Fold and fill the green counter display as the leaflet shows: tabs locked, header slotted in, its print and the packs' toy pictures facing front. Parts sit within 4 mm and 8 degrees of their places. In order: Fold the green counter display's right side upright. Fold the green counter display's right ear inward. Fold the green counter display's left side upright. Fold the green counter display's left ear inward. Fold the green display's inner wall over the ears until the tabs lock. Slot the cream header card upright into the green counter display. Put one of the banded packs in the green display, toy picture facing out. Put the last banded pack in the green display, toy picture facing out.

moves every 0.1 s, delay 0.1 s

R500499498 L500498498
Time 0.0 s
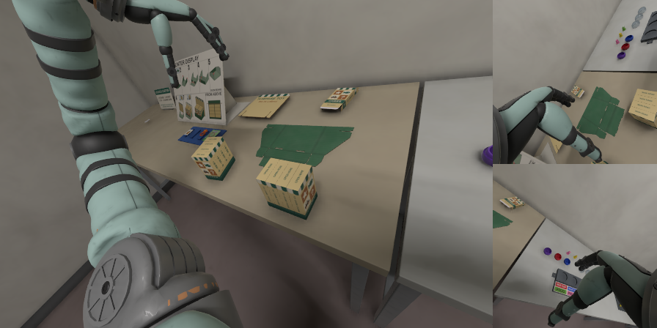C539 R543511252500600500585500553081t513490603i518589604m503590605e570491187 L475513332500600500415500447081t513510603i518411604m503410605e410526322 E560529

Rm500499500
Ri498500500m500484499
R499498499i496500500m500463488
Ri496500500m501452468
Ri497500500m502463463
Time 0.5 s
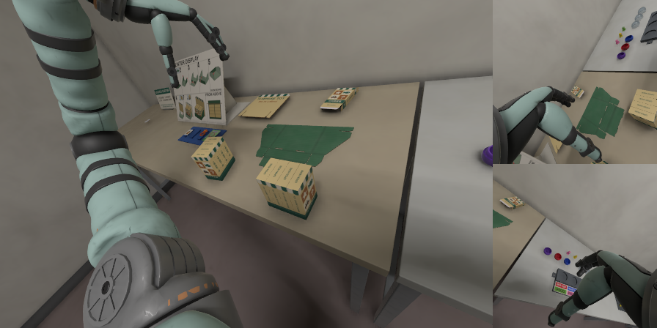C539 R543511252500600500585500553074t513490603i515589604m503563600e570491187 L476513332500600500415500447081t513510603i518411604m503410605e410526322 E560529

Rm501483472
Rm501496487
Rm500499494
Rm500500496
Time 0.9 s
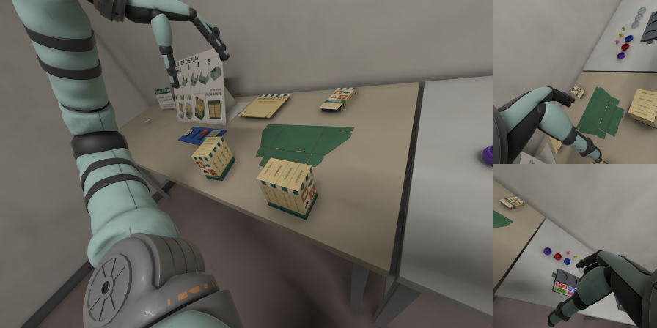C539 R543511252500600500585500553061t513490603i513589604m505537566e570491187 L476513332500600500415500447081t513510603i518411604m503410605e410526322 E560529

Rm500500497 Lm500501500
Li498500500m500516499
Li497500500m500537488
Li496500500m501547468
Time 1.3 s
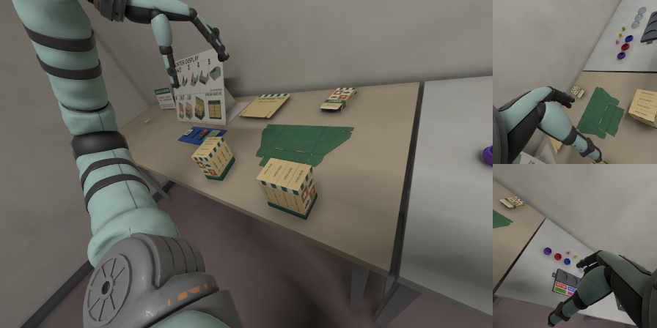C539 R543511252500600500585500553061t513489603i513589604m505537563e570491187 L476513332500600500415500447081t513510603i517411604m503420605e410526322 E560529

Li497500500m502537463
Li498500500m501517472
hold
Lm500502494
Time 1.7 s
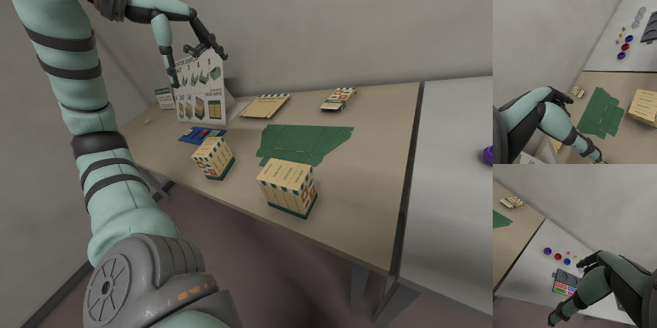C539 R543511252500600500585500553061t513489603i513589604m505537563e570491187 L476513332500600500415500447061t513510603i513411604m505463568e410526322 E560529

Li500501500m500500496
R511504505t500506501i500495501 L510503493500501500500t500494501i500506501e508502506
R529512517t500509500i499490498e512512502 L527510484500504500500t500491499i499510497e518502513
R542518524t500512495i500488494 L539514479500505501500t500488495i500515490e525500515
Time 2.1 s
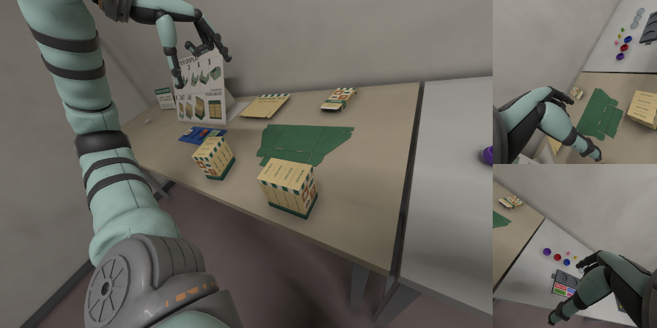C539 R547513255500600500585500553056t513492604i513586605m505537562e572492187 L479514330500600500414500448056t513508604i513415605m505463563e412526323 E560529

R544519526t500513489i500487487 L542515477500505501500t500487488i500513487
R532514518t500511487i500491488 L541516476499505500500t500489489i500507492
R513504507t500506497i500497499 L539515476499506500500t500492498i500504500m500500499
Rt500510498i501491498m500500498 L538514476500506500500t500499498i500501498
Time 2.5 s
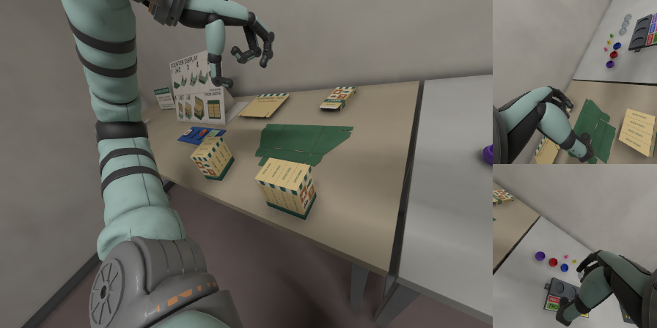C539 R562520264499600499585501553033t513508594i513570592m505537562e576498189 L497522320498600499411498455033t513492594i513430593m505463563e421525328 E560529

Rt500502497i500499498m501500500 L539514476500506500500t500497498i500501499
Rt500504499i501494497m500500499 L541516476499506500500t500491497i501508497m501500498
Rt501511496i502490495m500500498 L541516477499505500500t500502498i500499498m500500501
Rt500498498i500503499m500500501 L541516477500505500500t500500499i500502498m500500501
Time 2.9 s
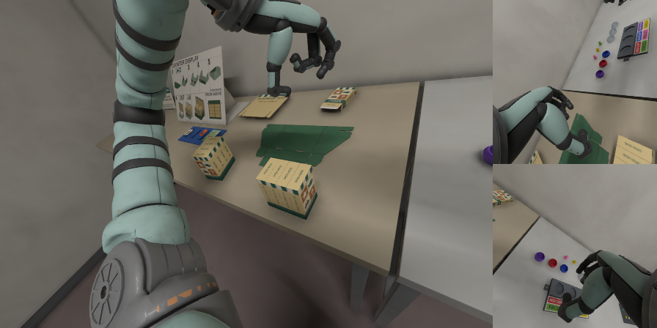C539 R562520264500600500585500553025t513513593i514565592m505537562e577499189 L515529311497600499407497463025t513486593i513435592m505463561e434521332 E560529

Ri499506500 L540515477500506500500t500504498i499496499
L529511483
Rt499496500 L512504492
hold
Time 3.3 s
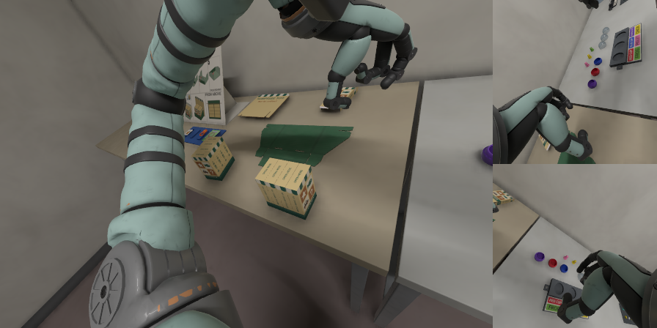C539 R562520264500600500585500553028t513511591i513568591m506537563e576499189 L529535303496600499405496469029t513490591i513432591m505463562e449518332 E560529

L499498499
hold
L500499499500501500500
R500499498
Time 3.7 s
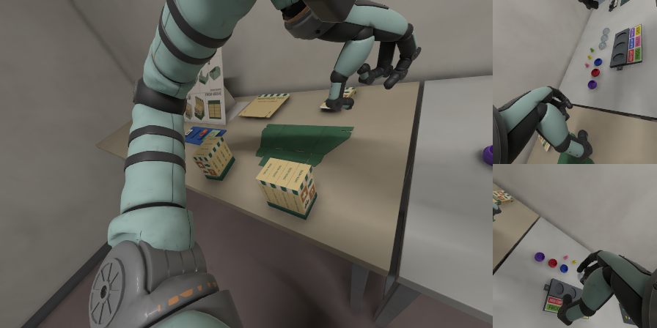C539 R562520264500600500585500553030t513510591i513568591m506537563e577499189 L529535303497600499405497469030t513490591i513432591m505463562e449518332 E560529

R500498497
R499497497
hold
L500498498
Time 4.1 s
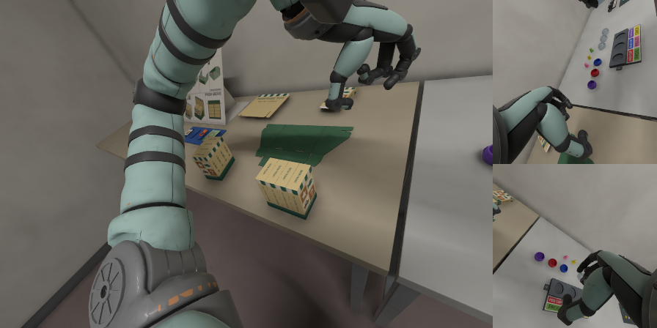C539 R562520264500600500585500553030t513510591i513568591m506537563e577498189 L529536303497600499405497470030t513490591i513432591m505463562e449518333 E560529

hold
B500501501
B500510509
L499498499 B500525523
B500540536
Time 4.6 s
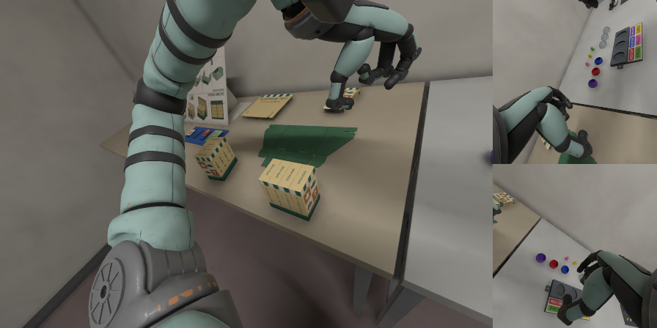C538 R562520264499600501585500552030t513510591i513568591m506537563e576499189 L529535303496600500405496470030t513490591i513432591m505463562e450518334 E560529

B500549544
B500551546
B500546542
B500536533
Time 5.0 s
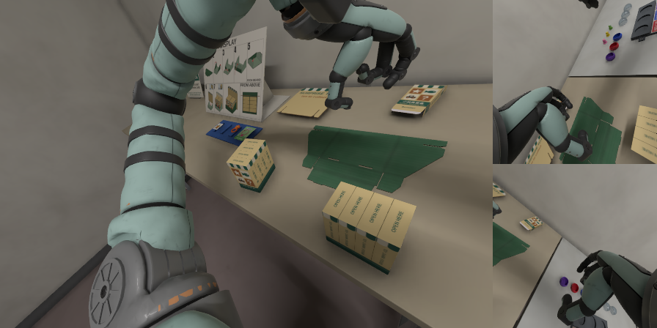C539 R562520264500600499585500553030t513510591i513568591m506537563e578498184 L529536303497600499405497469030t513490591i513432591m505463562e453518329 E560529

B500521520
B501510510
R504499494 B503514513
B506528526
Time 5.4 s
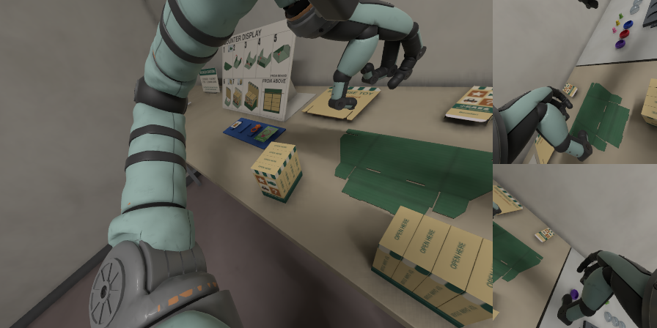C539 R563520263500600500585500553030t513510591i513568591m506537563e577499187 L530535302497600500405497470030t513490591i513432591m505463562e451518332 E560529

B509542539
B510550546
B510550546
B509543540
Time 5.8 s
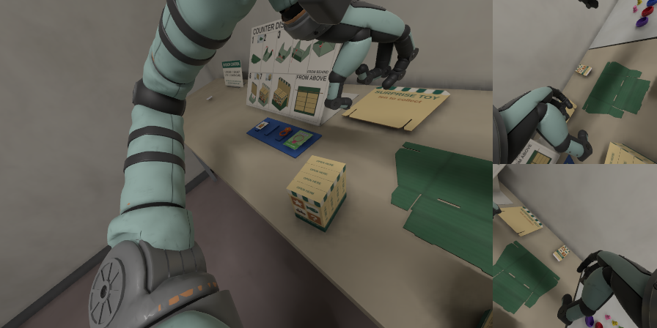C539 R562520264500600499585501553030t513510591i513568591m506537563e577498184 L529536303497600499405496469030t513490591i513432591m505463562e452518329 E560529

L501495491501500500500 B506530529
B503514514
hold
hold
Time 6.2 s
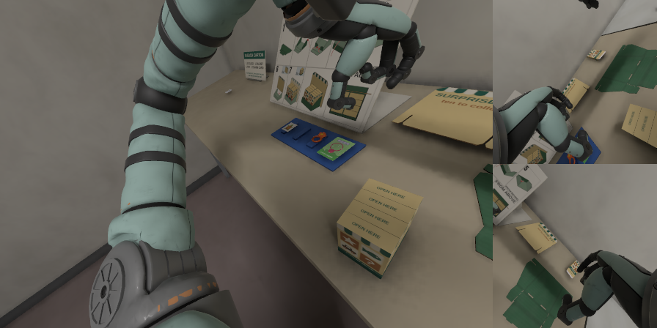C539 R562519263500600499585500553030t513510591i513568591m506537563e578498186 L529535302497600499405497469030t513490591i513432591m505463562e451518331 E560529

hold
hold
hold
hold
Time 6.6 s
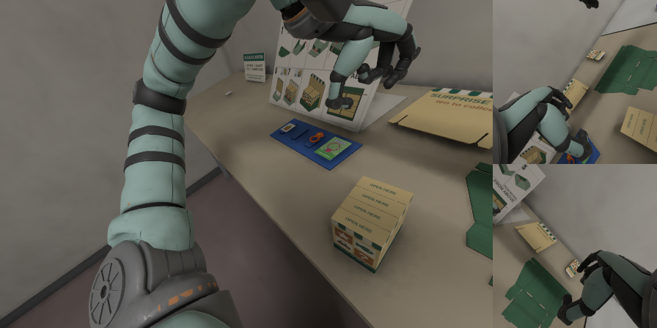C539 R562520264500600500585500553030t513510591i513568591m506537563e577498189 L529535303497600499405497470030t513490591i513432591m505463562e449518332 E560529

hold
hold
hold
R498500500500500502500
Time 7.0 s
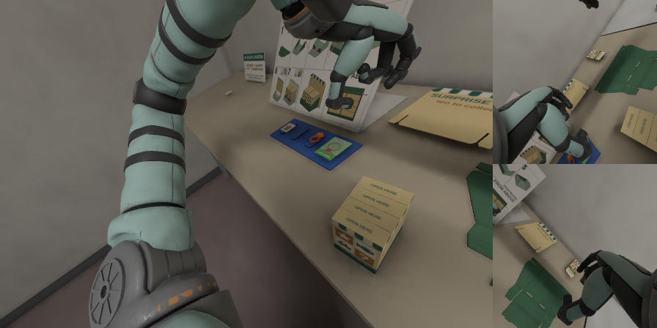C539 R562520264500600500585500553030t513510591i513568591m506537563e577498189 L529535303497600499405497470030t513490591i513432591m505463562e449518333 E560529

R496502499500499504500e503504501
R495505499500498506500e503503497
R493506498501498509500e504503496
R491507498501499513500e506506497
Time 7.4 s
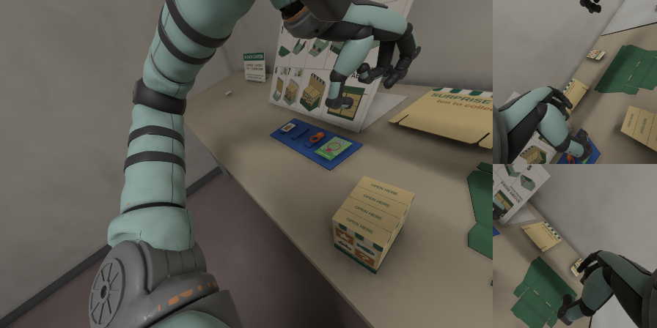C539 R560522264493600500584506554030t513510591i513568591m506537563e577499188 L529535303497600499405497470030t513490591i513432591m505463562e449518332 E560529

R488508499501499516500e506506495
R485509499502498518500e507507494
R482507499502499522500e508508493
R478505498503501526500e508508492
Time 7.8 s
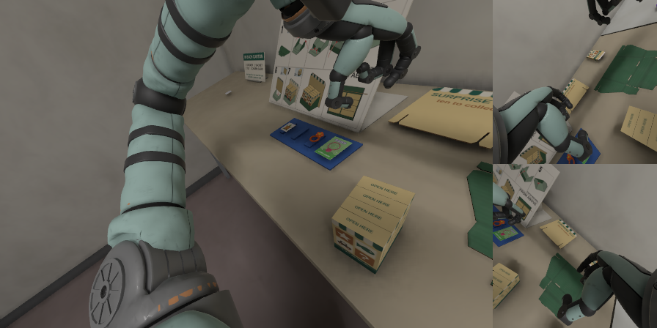C539 R553526264468595501578526556030t513510591i513568591m506537563e579501186 L529535303497600499405497470030t513490591i513432591m505463562e449518332 E560529

R475502498503503530500e508508491
R473496499503504534500e509509490
R472489500502507538500e509510490
R473482500501510541500e509511489
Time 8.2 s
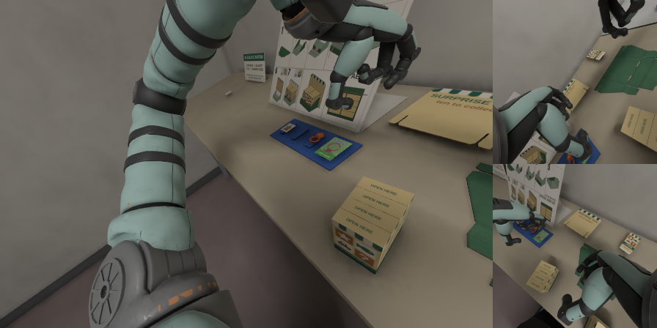C539 R541525265428569508561557554030t513510591i513568591m506537563e583504182 L529536303497600499405497470030t513490591i513432591m505463562e449518333 E560529

R477473502500512545500e509512488
R485465504498515549500e509512487
R495459507496518551500e509513486
R506454509493521554500e508512485
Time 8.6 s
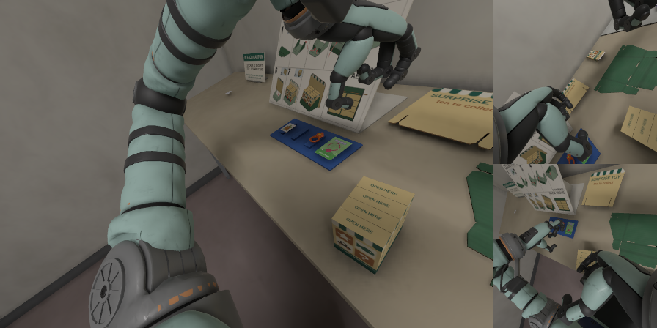C539 R532511267404509526520587544030t513510591i513568591m506537563e586508176 L529535303497600499405497470030t513490591i513432591m505463562e449518332 E560529

R520454511490522556500e508513484
R536457513488523558500e507513485
R550465514485524559500e506512485
R562477514483524560500e506513485
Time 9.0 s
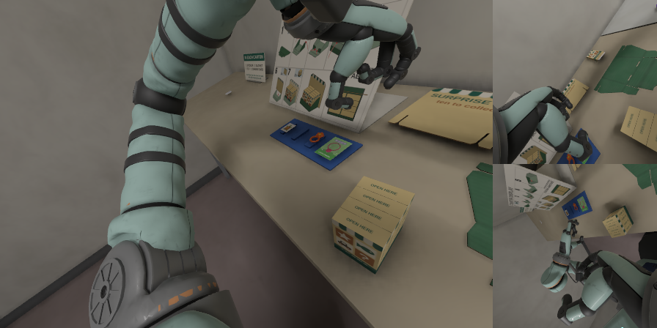C539 R544490274441445559456583534030t513510591i513568591m506537563e588511169 L529535303497600499405497470030t513490591i513432591m505463562e449518333 E560529

R568490511482524561500e505512485
R572506508480523560500e505513487
R573520503479521559500e504512487
R568534497479520559500e503512485
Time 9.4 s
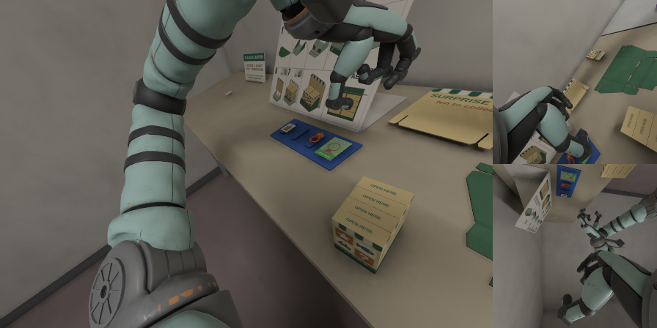C539 R578489280521449583414531540030t513510591i513568591m506537563e590516162 L529536303497600499405497470030t513490591i513432591m505463562e449518333 E560529

R560546492478520557500
R550554487478519554500e501508487
R538557481479518552500e501509487
R527560475479517549500e500507488
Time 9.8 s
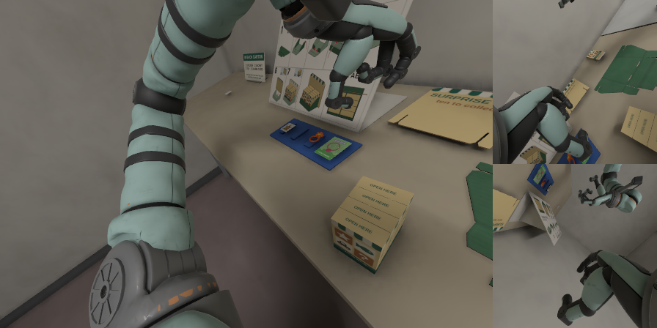C539 R604513276562515577427475564030t513510591i513568591m506537563e591520156 L529535303497600499405497470030t513490591i513432591m505463562e449518333 E560529

R517560472479516546500e500508488
R508556470480515542500e500507491
R501551469480514538500e499505491
R496544469481513534500e499504492
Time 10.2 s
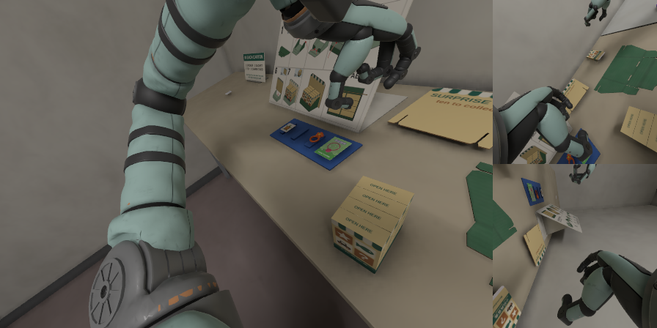C539 R610541262546574549469462587030t513510591i513568591m506537563e590523149 L529535303497600499405497470030t513490591i513432591m505463562e449518333 E560529

R492537470483511530500
R490529473486509525500
R490523477488508521500
R491516482490506516500
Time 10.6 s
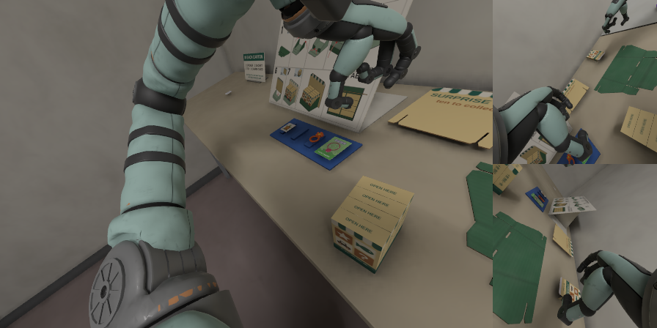C539 R606557249514596524497476597030t513510591i513568591m506537563e589524144 L529535303497600499405497470030t513490591i513432591m505463562e449518333 E560529

R493510487492504511500
R495505492495502506500
hold
R499499499500500501500
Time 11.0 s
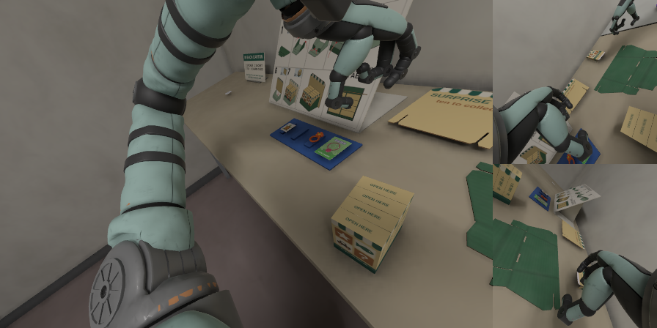C539 R603562244501599514505486599030t513510591i513568591m506537563e589524143 L529535303497600499405497470030t513490591i513432591m505463562e449518333 E560529

hold
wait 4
R498498500
hold
hold
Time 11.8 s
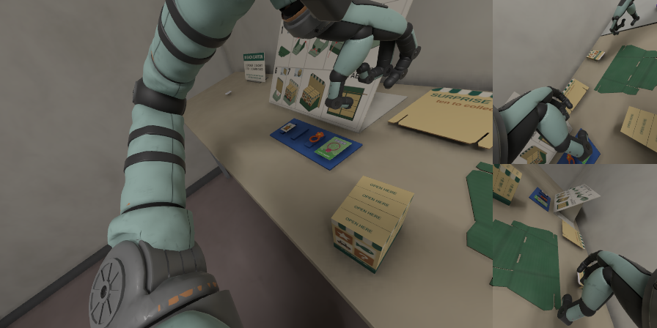C539 R603562244500599514506486599030t513510591i513568591m506537563e589524143 L529535303497600499405497470030t513490591i513432591m505463562e449518333 E560529

R499498500
E487500
E462499
E429499
E397498
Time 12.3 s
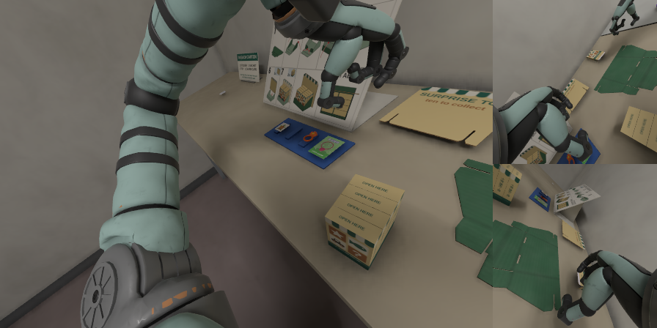C540 R602562250500599514500486599030t513510591i513568591m506537563e593524148 L525535304497600499407497464030t513490591i513432591m505463562e443518330 E557529

E375498
E364498
E368498
E385498
